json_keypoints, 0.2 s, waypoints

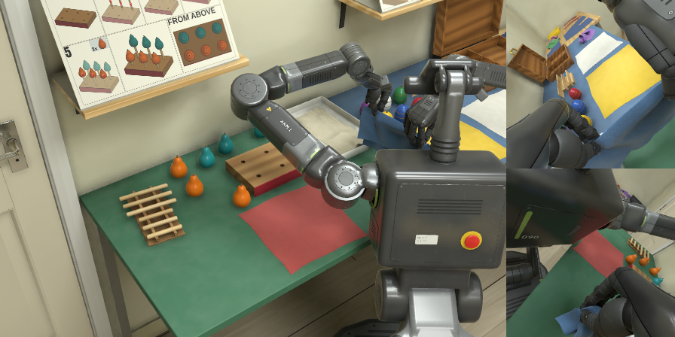R 322 -16 149, 0 0 -100, -59 80 0, 0, tips 16 40 124, 21 52 126, 5 52 126, -13 47 122, -29 50 110. L 463 88 163, 1 0 -100, -59 81 0, 0, tips 15 -41 124, 23 -51 126, 7 -49 125, -12 -47 121, -28 -49 110. Base. Camera -971 414 1083, 78 2 -62, 2 -100 0
{"right": {"points": [321.7, -16.1, 269.5, 328.0, -24.0, 149.5, 316.1, -7.9, 149.5], "thumb": [16.0, 40.0, 124.2], "index": [21.2, 52.4, 126.3], "middle": [4.8, 51.5, 125.9], "ring": [-12.8, 47.1, 121.9], "little": [-28.5, 50.3, 109.8]}, "left": {"points": [461.6, 87.6, 283.3, 457.0, 96.1, 163.2, 468.8, 80.0, 163.3], "thumb": [15.3, -41.2, 124.4], "index": [22.6, -50.9, 125.9], "middle": [6.6, -49.4, 125.4], "ring": [-12.4, -47.0, 121.1], "little": [-27.8, -48.6, 109.5]}, "base": [0.0, 0.0, 0.000]}

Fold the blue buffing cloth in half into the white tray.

{"right": {"points": [307.5, -43.5, 262.6, 313.7, -51.8, 142.6, 301.8, -35.7, 142.6], "thumb": [21.0, 77.5, 102.6], "index": [18.7, 28.3, 114.7], "middle": [4.9, 41.1, 119.9], "ring": [-12.7, 47.6, 121.7], "little": [-27.7, 49.0, 109.6]}, "left": {"points": [449.1, 60.8, 279.2, 444.1, 68.7, 159.1, 455.9, 52.6, 159.3], "thumb": [20.3, -79.7, 102.3], "index": [18.6, -26.5, 113.7], "middle": [4.8, -37.7, 119.2], "ring": [-12.4, -47.4, 121.1], "little": [-27.7, -48.5, 109.5]}, "base": [0.1, -0.1, -0.001]}
